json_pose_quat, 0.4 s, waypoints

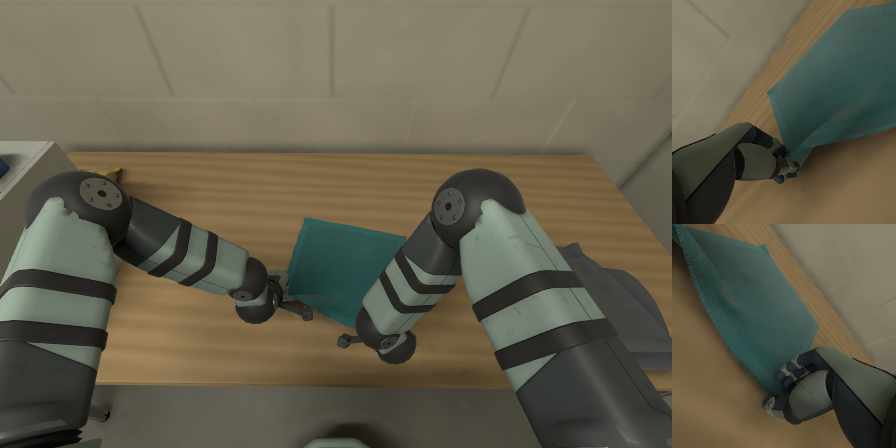R 402 -104 15, -5 0 -100, 97 -23 -5, 24, tips 13 21 104, 17 57 105, 3 59 105, -11 58 102. L 473 122 33, 1 -1 -100, -100 1 -1, 0, tips 14 -38 105, 19 -46 107, 3 -41 105, -10 -38 102. Base. Head 0 50. Camera 131 1 717, 64 0 -77, 0 -100 0
{"right": {"position": [0.402, -0.104, 0.015], "rotation": [0.016, -0.783, -0.621, 0.017], "gripper": 0.024, "thumb": [0.013, 0.021, 0.104], "index": [0.017, 0.057, 0.105], "middle": [0.003, 0.059, 0.105], "ring": [-0.011, 0.058, 0.102]}, "left": {"position": [0.473, 0.122, 0.033], "rotation": [0.001, -0.705, 0.709, -0.005], "gripper": 0.000, "thumb": [0.014, -0.038, 0.105], "index": [0.019, -0.046, 0.107], "middle": [0.003, -0.041, 0.105], "ring": [-0.010, -0.038, 0.102]}, "base": [0.000, 0.000, 0.000], "head": [-0.001, 0.878]}

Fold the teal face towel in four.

{"right": {"position": [0.401, -0.104, 0.013], "rotation": [0.019, -0.783, -0.621, 0.020], "gripper": 0.016, "thumb": [0.013, 0.029, 0.103], "index": [0.017, 0.054, 0.104], "middle": [0.003, 0.056, 0.105], "ring": [-0.011, 0.054, 0.102]}, "left": {"rotation": [0.000, -0.705, 0.709, -0.005], "thumb": [0.019, -0.077, 0.080], "index": [0.015, -0.019, 0.093], "middle": [0.005, -0.029, 0.098]}, "head": [-0.001, 0.875]}
